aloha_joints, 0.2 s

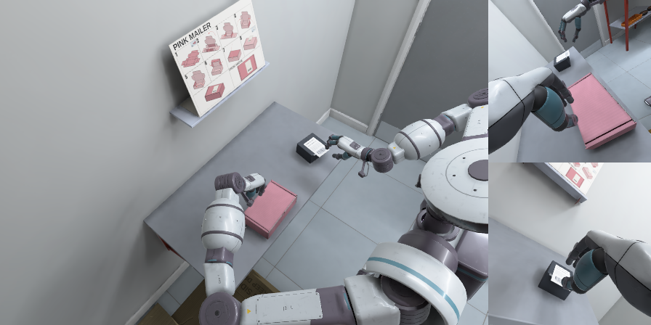R joints 50 86 -80 142 -25 -65 106, 504 -347 1011, 56 -6 -83, 82 -11 56, 34, tips 21 32 153, 30 85 154, 6 87 154. L joints 82 48 -78 102 101 -61 -42, 623 89 1031, -1 -1 -100, -2 100 -1, 30, tips 22 -32 153, 30 -82 155, 6 -83 154. Torso joints 549. Base. Camera 167 590 2212, 42 -41 -81, -75 -66 -5
[1.436, 0.833, -1.360, 1.788, 1.771, -1.065, -0.730, 0.25, 0.022, -0.032, 0.153, 0.030, -0.082, 0.155, 0.006, -0.083, 0.154, 0.879, 1.494, -1.401, 2.470, -0.435, -1.133, 1.845, 0.28, 0.021, 0.032, 0.153, 0.030, 0.085, 0.154, 0.006, 0.087, 0.154, 0.549, 0.000, 0.000, 0.000]

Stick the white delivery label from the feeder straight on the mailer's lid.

[1.440, 0.828, -1.363, 1.786, 1.763, -1.070, -0.724, 0.22, 0.022, -0.033, 0.153, 0.030, -0.083, 0.155, 0.006, -0.082, 0.154, 0.860, 1.489, -1.407, 2.469, -0.457, -1.204, 1.873, 0.25, 0.021, 0.031, 0.153, 0.030, 0.086, 0.154, 0.006, 0.085, 0.154, 0.549, 0.000, 0.000, 0.000]
